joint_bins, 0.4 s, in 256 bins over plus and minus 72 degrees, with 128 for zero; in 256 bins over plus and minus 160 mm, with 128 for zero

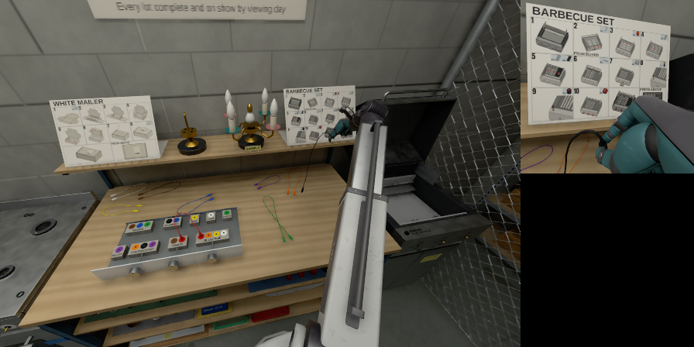R joints 36 111 231 27 -73 7, 736 -359 425, 27 41 -87, 84 -54 1, 0, tips 15 44 122, 15 67 123, 7 34 74, -8 30 68, -17 31 60. Torso joints 692. Base. Camera 38 150 825, 77 -18 -61, -23 -97 0

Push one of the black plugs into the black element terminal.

128 128 125 127 128 129 0 128 128 128 128 128 128 128 128 128 128 128 128 128 128 128 128 128 128 128
